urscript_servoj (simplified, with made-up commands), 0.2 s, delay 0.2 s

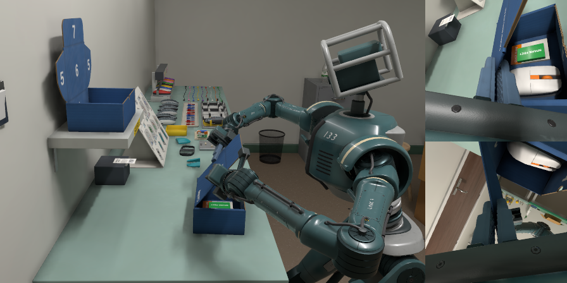R joints 92 68 -94 123 -55 25 -81, 437 -95 158, 31 87 -38, -78 1 -62, 6. L joints 67 64 -65 119 119 -36 -79, 445 90 158, 26 -90 -36, -79 2 -61, 5. Torso joints 269. Base. Camera 508 1185 627, -4 -95 -30, -100 4 2
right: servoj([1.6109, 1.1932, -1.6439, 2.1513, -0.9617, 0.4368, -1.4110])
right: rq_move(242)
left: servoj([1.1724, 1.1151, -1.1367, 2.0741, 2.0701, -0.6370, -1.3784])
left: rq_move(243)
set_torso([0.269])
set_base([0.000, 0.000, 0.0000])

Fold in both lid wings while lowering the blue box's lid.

right: servoj([1.5192, 1.2641, -1.6766, 2.2795, -1.1239, 0.2254, -1.5613])
right: rq_move(207)
left: servoj([1.0408, 1.1966, -1.1479, 2.2069, 1.9548, -0.3964, -1.5737])
left: rq_move(254)
set_base([0.000, 0.000, -0.0001])
